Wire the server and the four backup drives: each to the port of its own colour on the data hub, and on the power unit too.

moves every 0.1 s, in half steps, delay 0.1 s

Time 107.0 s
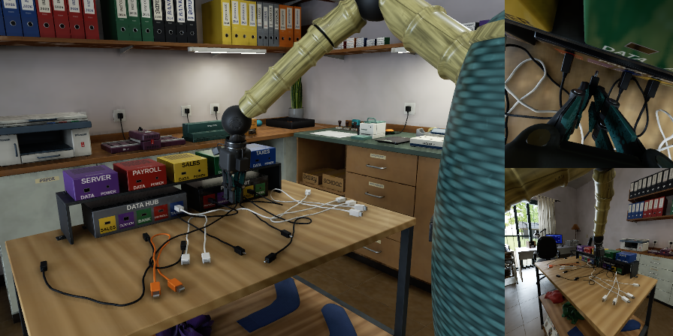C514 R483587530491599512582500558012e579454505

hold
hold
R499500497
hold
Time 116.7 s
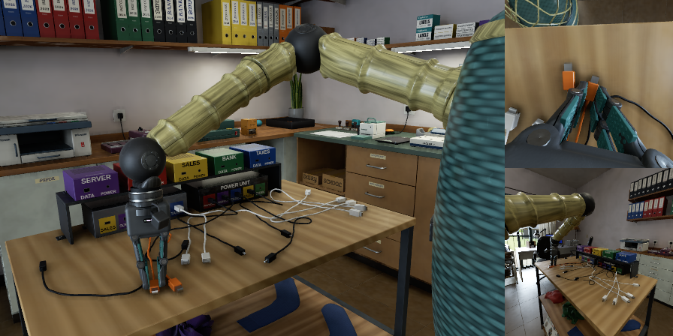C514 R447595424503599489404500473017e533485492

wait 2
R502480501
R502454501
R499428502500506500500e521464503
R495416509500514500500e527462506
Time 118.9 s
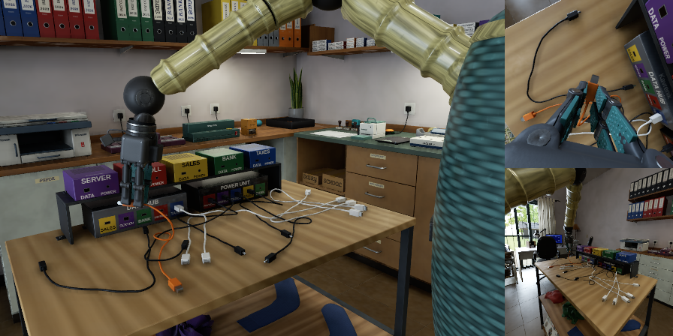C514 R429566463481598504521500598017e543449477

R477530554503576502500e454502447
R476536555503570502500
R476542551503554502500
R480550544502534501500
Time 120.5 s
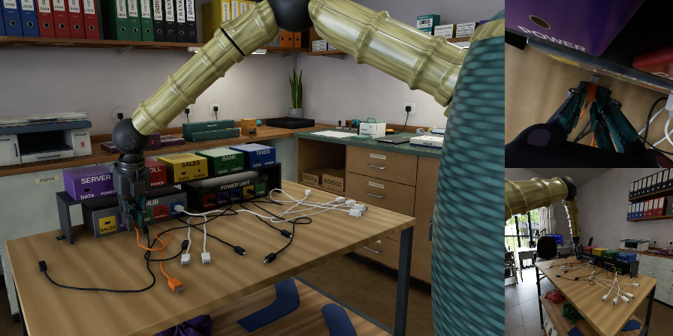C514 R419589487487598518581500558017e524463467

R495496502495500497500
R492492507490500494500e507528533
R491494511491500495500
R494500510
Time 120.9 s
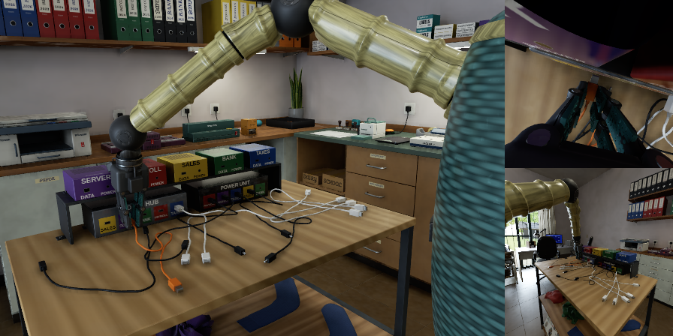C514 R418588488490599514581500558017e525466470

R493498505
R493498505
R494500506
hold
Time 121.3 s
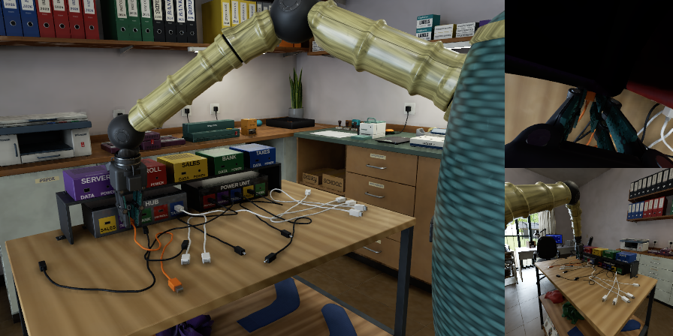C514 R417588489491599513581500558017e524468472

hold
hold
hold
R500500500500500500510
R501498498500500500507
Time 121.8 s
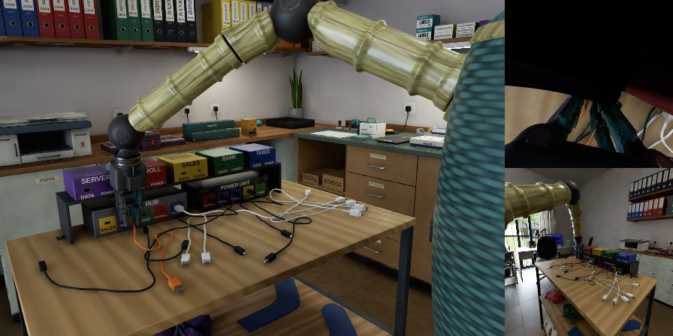C514 R417588490490599513581500558017e524468472

hold
hold
R501500498
R505504491502500501500
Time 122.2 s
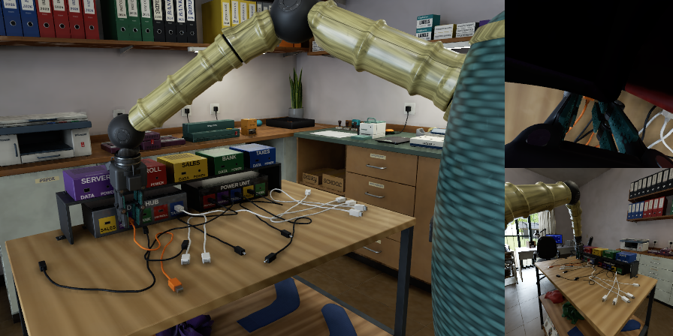C514 R417587490490599513581501558024e525468472

R512506484505500503476
R508502486
hold
hold
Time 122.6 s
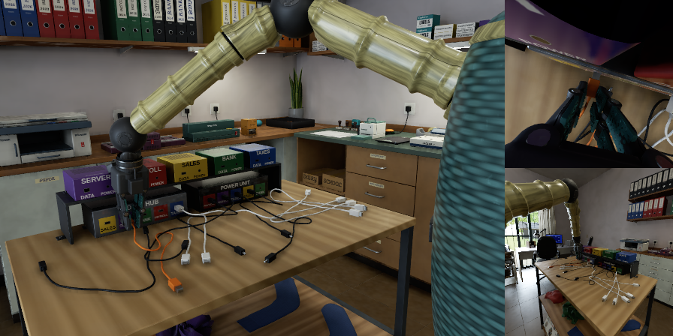C514 R418589487489598515581500558017e524466470

hold
hold
hold
hold
R497498505498500499500
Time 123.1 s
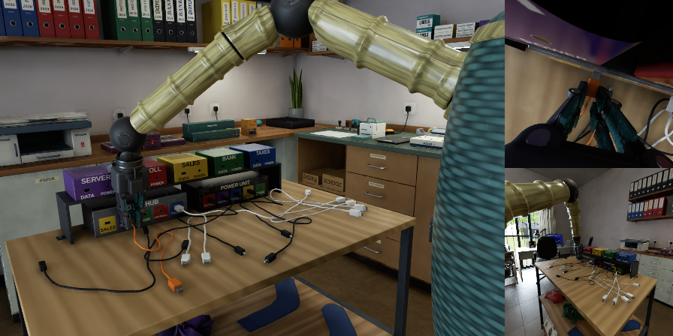C514 R418588487489598515581500558017e524466470

R495496509497500498500
R493496512
R490498513498498499500
R490498513497498498500
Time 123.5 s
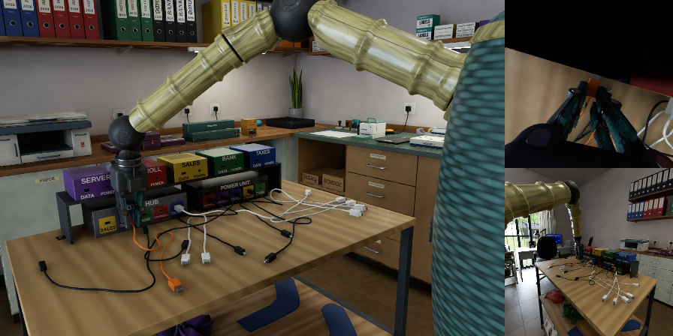C514 R417588489491599512581500558017e524468472

R489498515
R489498515500500500500
R490500513
hold
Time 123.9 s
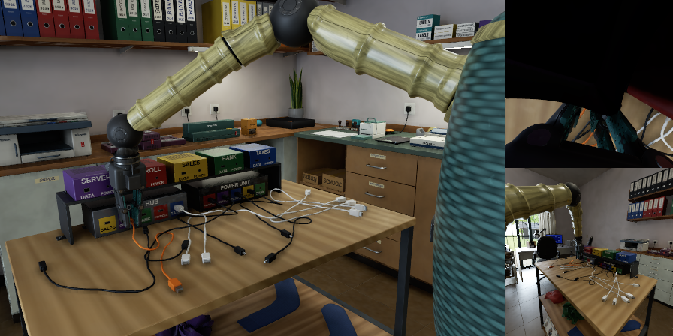C514 R417588489492599510581500558017e524470473

hold
hold
hold
R492498509
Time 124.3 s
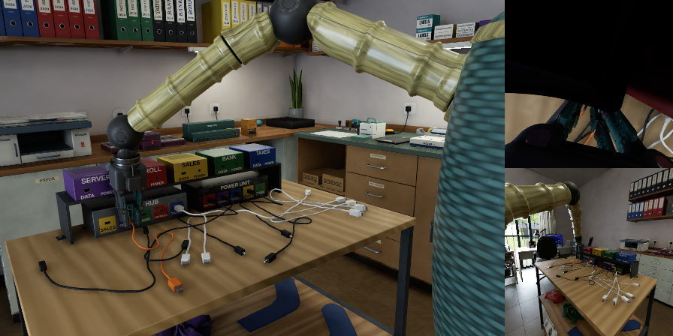C514 R416588490491599512581500558017e524469472

R490498513
R490498513
R490498513
hold
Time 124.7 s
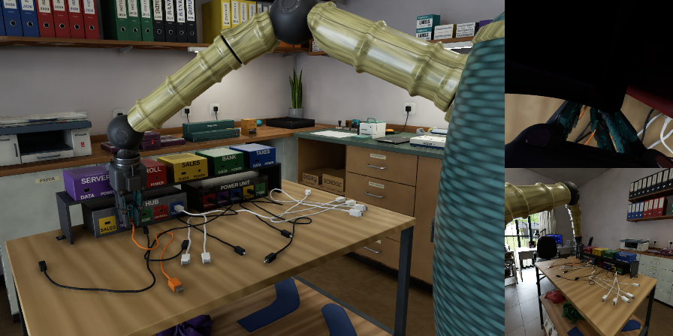C514 R416588490491599512581500558017e524469472

hold
R499502502499498497500
hold
R499502502497500496500
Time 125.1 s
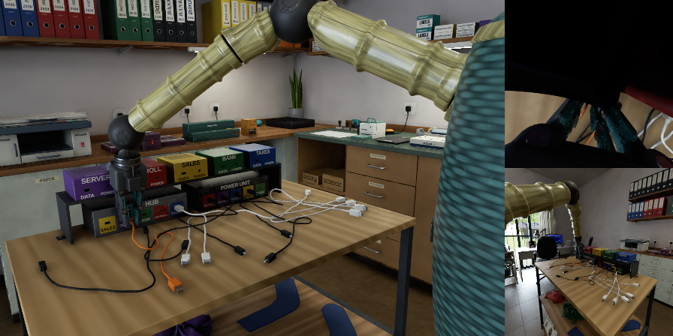C514 R416588490490599513581501558017e524469472

hold
hold
R500502500497500496500
hold
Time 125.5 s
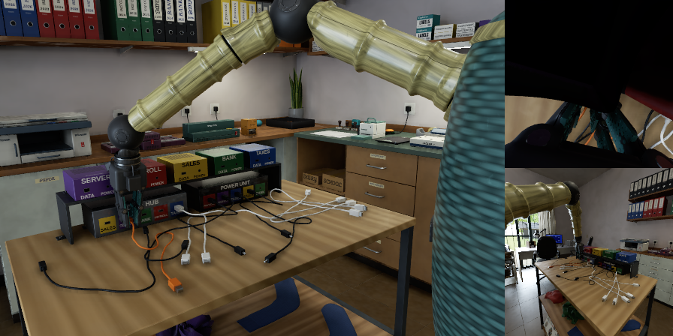C514 R416588490490599513581501558017e524469472

R503504495
R508504491499500497515
R509504489
hold
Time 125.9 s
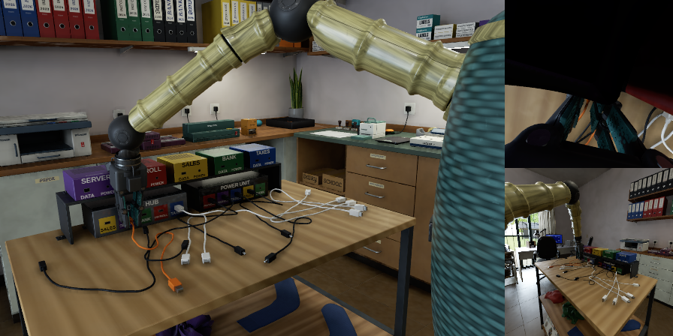C514 R417588489490599513581500558024e524468471

hold
R502496497498500499500
R510478487
R518456476500494500500
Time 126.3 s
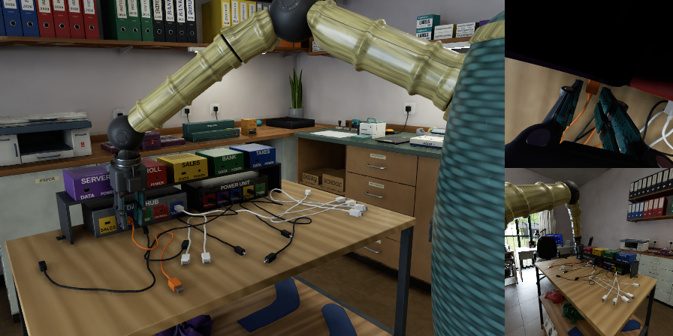C514 R418588488492599512581500558032e524468471

R534452464500472500500
R548462460499448497526e552458529
R550480464499434497500e557474546
R549496470498426499500e553490553
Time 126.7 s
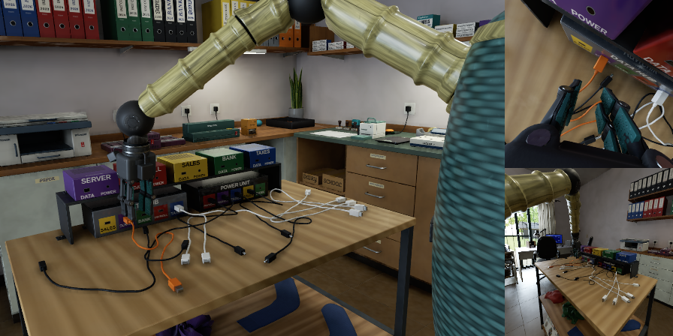C514 R426578481489599510563499578046e532458473

R549504470498424499500e551502556
R546504471501424498500e548508557
R546504471501424498500e547514556
R548506472499424497500e545520555
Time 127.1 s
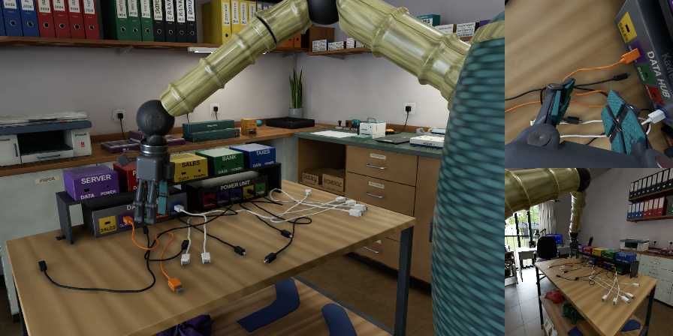C514 R436579474486599503509498600058e543457484

R548506472498424499500e543524554
R547504469498424499500e541526550
R549506470499424497500e536528546
R548506472499424497500e534530542
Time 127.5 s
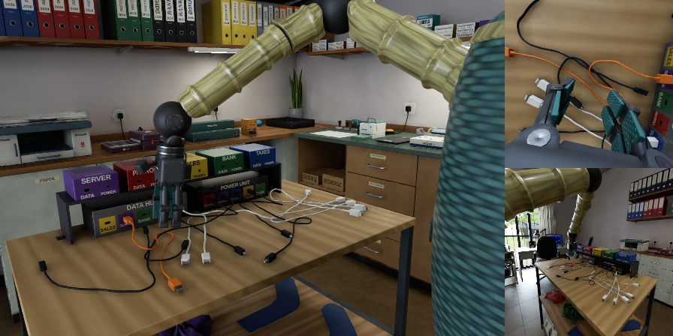C514 R447580468488599495452498588058e553461496

R546504471499426497500e531528538
R548504472500426500500e529526534
R548506472498424499500e525528533
R548504472499424497500e521528528
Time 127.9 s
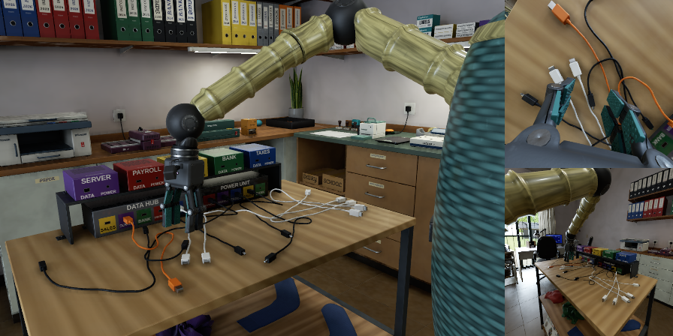C514 R458582462493599490412498547058e560467504

R545504473501426498500e517528523
R542504473501430498500
R535504478498444499500
R525502484498462499500
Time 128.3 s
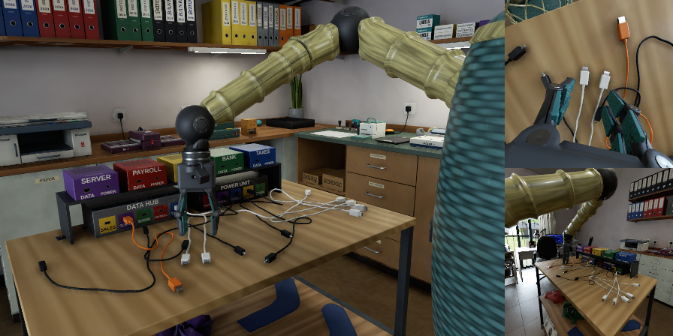C514 R467582456500599489400499494058e564472509

R513502493499480497500
hold
R501500498500500500500
hold
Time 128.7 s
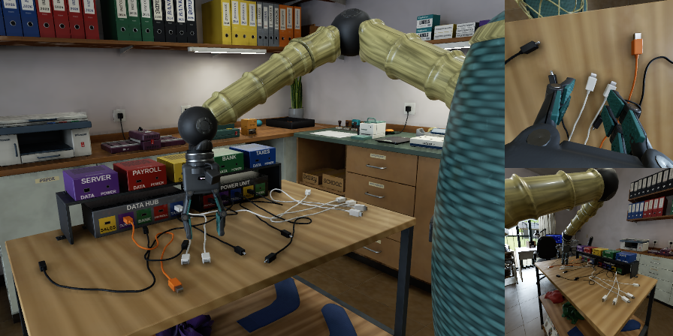C514 R470583454502599488402500481058e565474510

R500500500
hold
hold
hold
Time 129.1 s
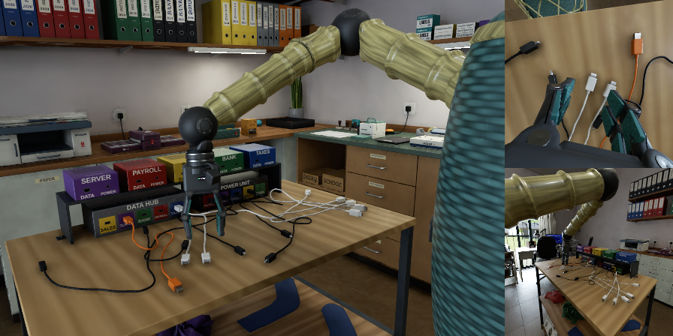C514 R470583454502599488402500481058e565474510

R498518503500500500474
R495538509
R493546508498500499500e487530507
R495540504e489528508
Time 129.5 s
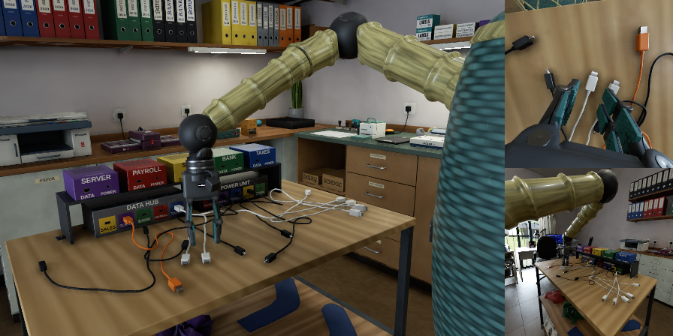C514 R469588456502599488402500481032e564476510

R499534502
R500526500
R501516498
hold
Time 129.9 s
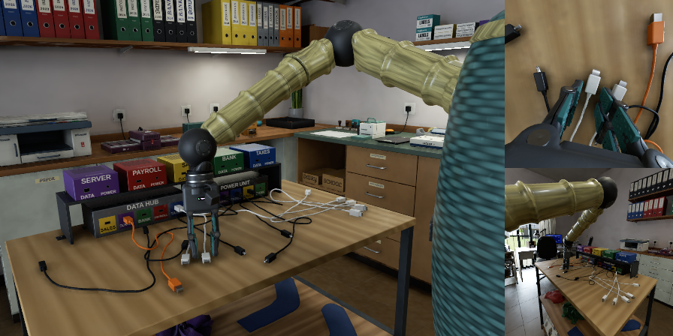C514 R469596456502599488402500481032e561480511

hold
R500502500500500500468
hold
hold
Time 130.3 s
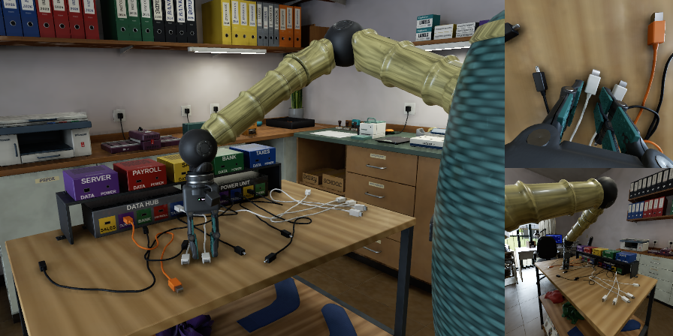C514 R469596456502599488402500481031e561480511

hold
hold
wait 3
R496482500500506500500
R490466501500516500500
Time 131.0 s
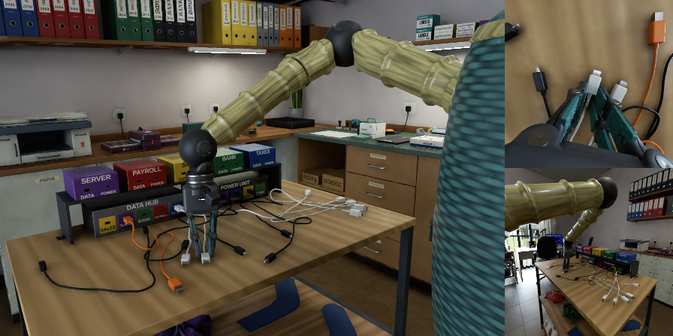C514 R469596456502599488402500481017e561480511

R476466507500536500500e500480491
R462478511500556500500e490482485
R453488515500568500500e480478478
R450492516500574500500e475476475
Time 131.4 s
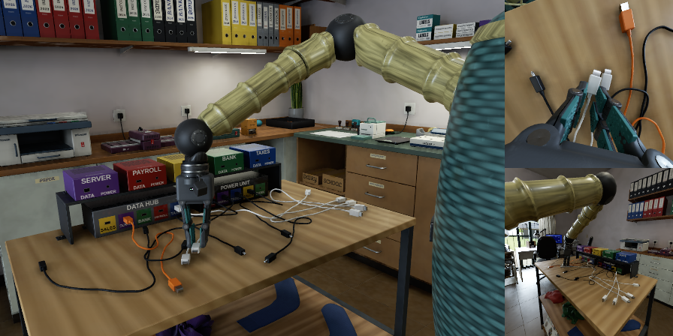C514 R464589458499599487400500508017e561476509

R450490516502576501500e474474472
R450488516502576501500
R450488516500576500500
R452490517502576501500
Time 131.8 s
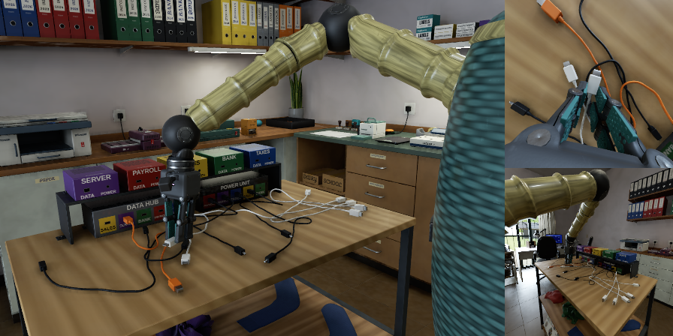C514 R453587461492599490421500561017e555471503

R452490517502576501500e465470455
R450492516502576501500e464476454
R450492516502576501500
R450492516502576501500
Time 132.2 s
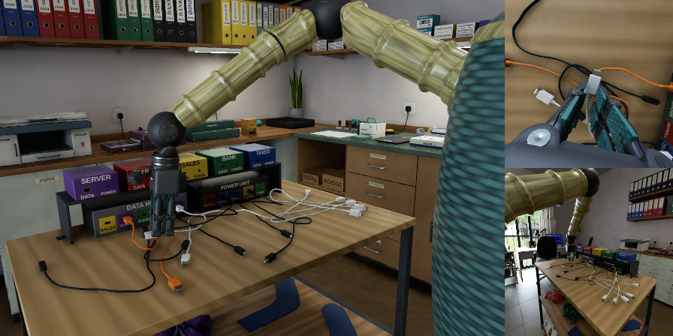C514 R442586465488599496468500595017e547464493

R450494516501576503500
R452494517501576503500e454486442
R452492517500576500500e453492444
R452490517500574500500e451496440
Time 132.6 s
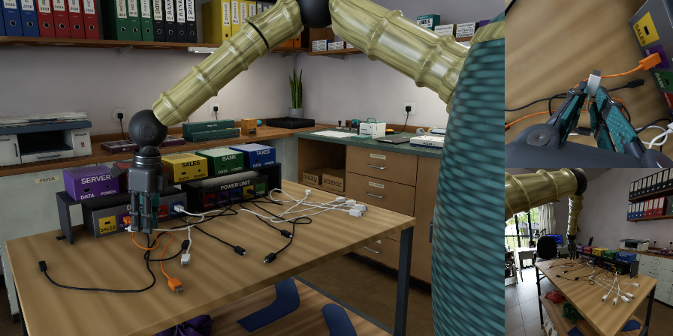C514 R431584469487599504526500597017e537459480

R449488517502572501500e454500440
R448490519502568501500e454512447
R449504522502550501500
R452522524502528501500
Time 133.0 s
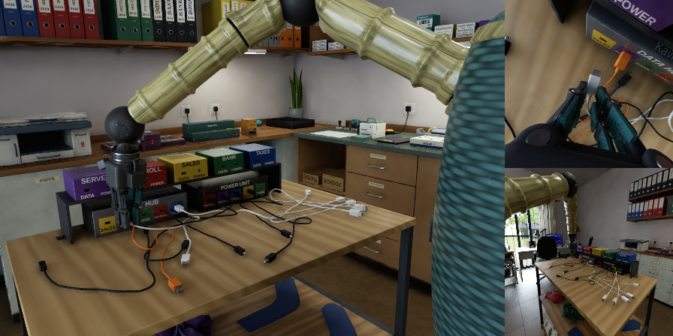C514 R419582473491599510573500568017e526460468

R461532521500512500500
R469528519
R483516509
R496506503
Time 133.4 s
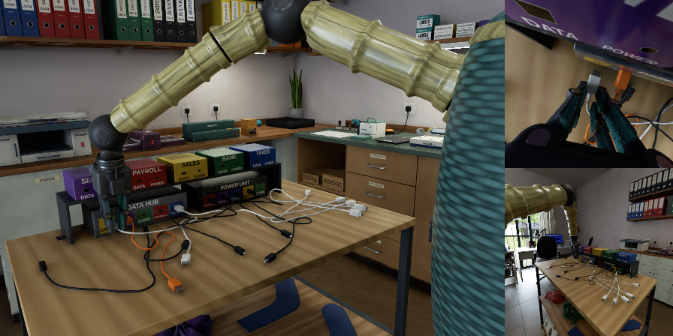C514 R410587478493599511581500558017e519470465

hold
hold
hold
hold
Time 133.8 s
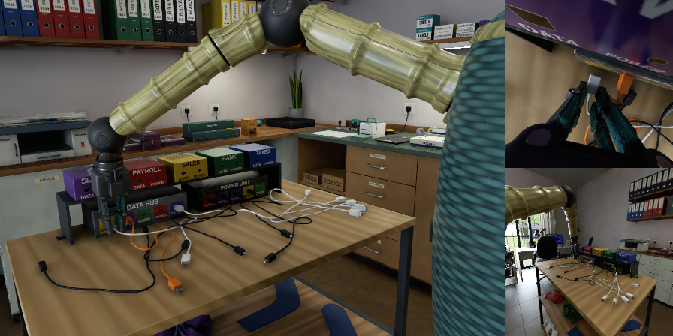C514 R410588478492599511581500558017e518471465

hold
R496496503
R493494505497500501500
R493496508
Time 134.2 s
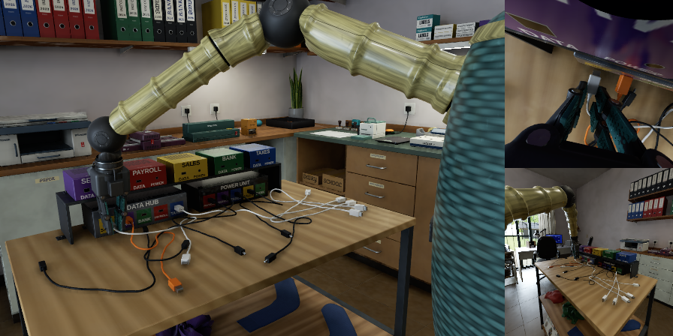C514 R409588479492599511581500558017e518471465

R493500508
R494500506
R494500506
hold
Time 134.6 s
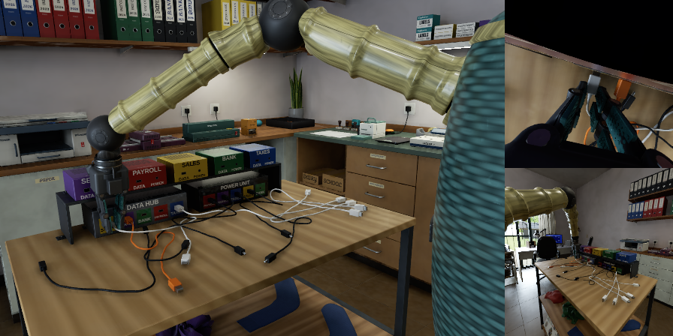C514 R408587480492599510581501558017e518473466

R497500505502498501500
hold
hold
R493500508
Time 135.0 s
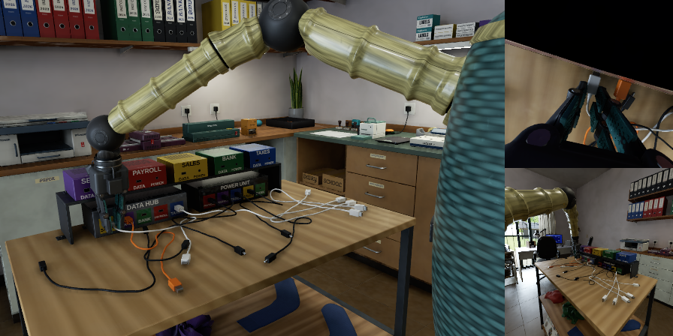C514 R408587480492599510581500559017e518473466

R490500513
R487500516
R486502517
R486502517
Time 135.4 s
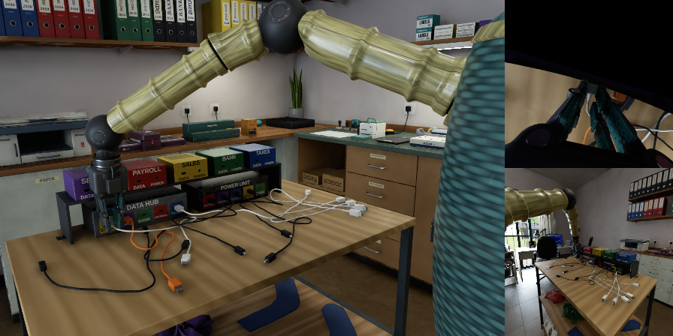C514 R408587481493599509581500558017e517475467

hold
hold
R496500507
R499500502503500504515
R500500500
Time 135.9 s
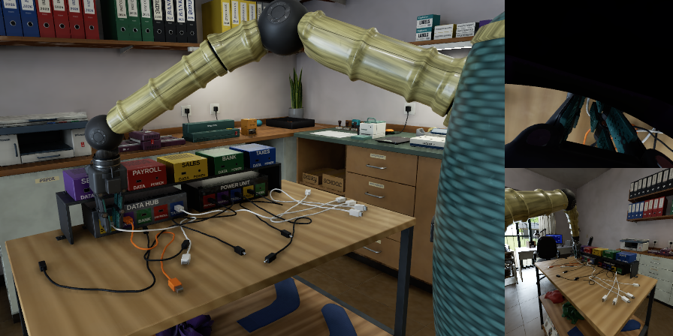C514 R407587481493599509581500558017e517475467

hold
hold
R501496498
R508482491e510484503
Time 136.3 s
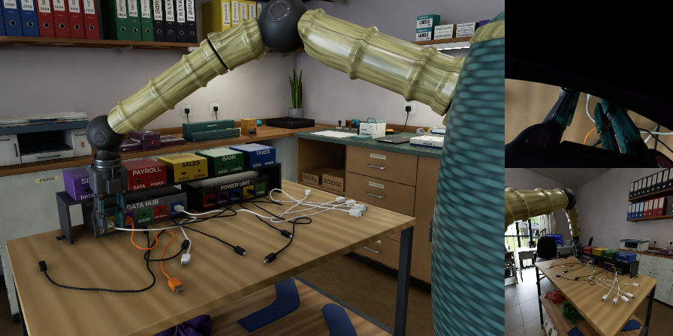C514 R407587482492599510581501558032e518474466

R518464480
R541454468500512500500
R564456463501526498526
R588478462501538498500e538418473
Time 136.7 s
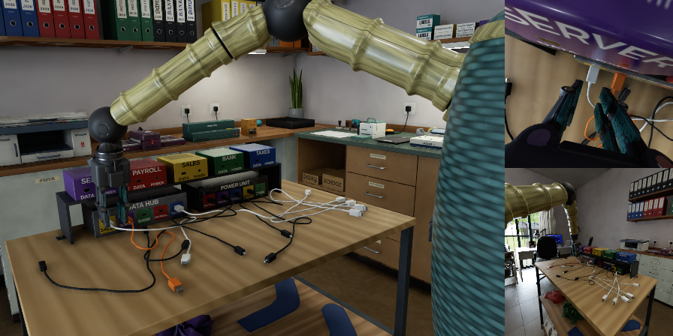C514 R412581478492599511583501555032e521465465

R602500465498550499500
R609512469498556499500
R610512467499556497500
R601510467499552497500
